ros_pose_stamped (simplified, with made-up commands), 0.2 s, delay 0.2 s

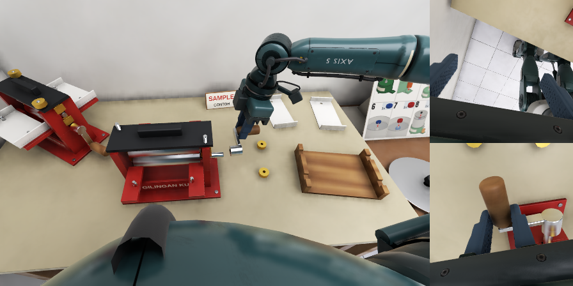R 451 -184 107, 2 20 -98, -99 11 0, 25. L 299 387 377, 0 0 -100, 0 -100 0, 110. Base. Head -15 50. Camera 104 -20 502, 62 -16 -76, -25 -97 0
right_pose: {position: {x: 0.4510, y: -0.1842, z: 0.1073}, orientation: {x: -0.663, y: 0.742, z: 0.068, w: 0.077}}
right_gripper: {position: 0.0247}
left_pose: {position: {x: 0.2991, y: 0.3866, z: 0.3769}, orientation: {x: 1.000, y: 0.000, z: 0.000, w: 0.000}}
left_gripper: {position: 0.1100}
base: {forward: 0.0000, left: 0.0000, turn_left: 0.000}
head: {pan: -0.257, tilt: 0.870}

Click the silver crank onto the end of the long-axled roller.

right_pose: {position: {x: 0.4438, y: -0.1855, z: 0.0980}, orientation: {x: -0.637, y: 0.764, z: 0.068, w: 0.077}}
right_gripper: {position: 0.0000}
left_pose: {position: {x: 0.2993, y: 0.3869, z: 0.3770}, orientation: {x: 1.000, y: 0.000, z: 0.000, w: 0.000}}
base: {forward: 0.0001, left: 0.0002, turn_left: 0.000}
